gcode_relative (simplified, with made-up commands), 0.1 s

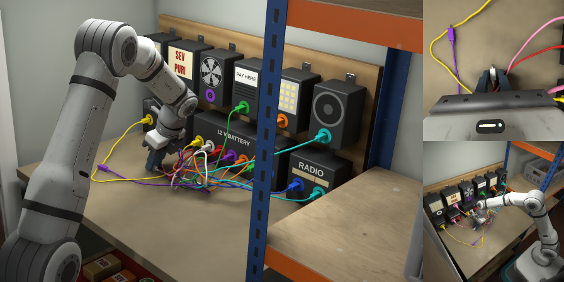R 549 297 18, -7 40 -92, 99 16 0, 22. Camera -288 -744 667, 65 64 -40, 71 -70 4

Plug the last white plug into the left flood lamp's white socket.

G91 G1 X0.0 Y-0.9 Z1.4 A4.7 B0.6 C0.1 S22.0
